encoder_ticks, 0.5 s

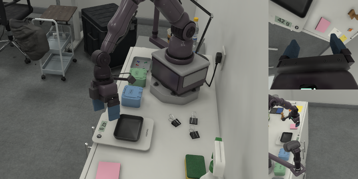R joints -1 38 11 98 16 37 -3, 446 126 171, 10 30 -95, -2 95 30, 94. Camera 788 742 803, -47 -64 -61, -82 57 3
2035,2476,2173,3166,2234,2468,2012,94

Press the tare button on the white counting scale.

2039,2445,2175,3186,2236,2482,2014,94
